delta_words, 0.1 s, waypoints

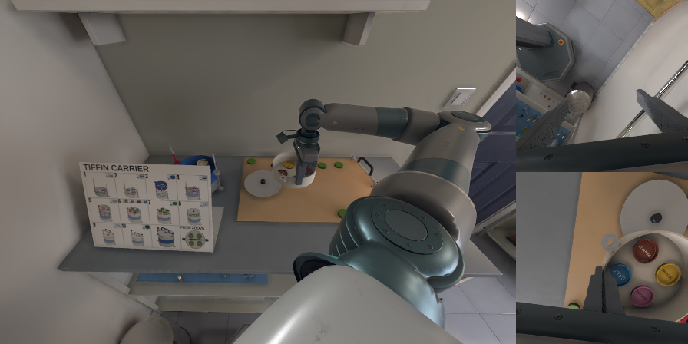R 154 459 471, 0 100 -1, -4 1 100, 2. L -498 268 -368, 0 100 0, -71 0 -70, 128. Base. Head -45 41. Camera 1462, 0 66 75, 100 0 0

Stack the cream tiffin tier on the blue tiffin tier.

R left 42 up 47 away 53 ccw 17 close 2 L right 1 near 1 tipaway 0 B500500500 E504499
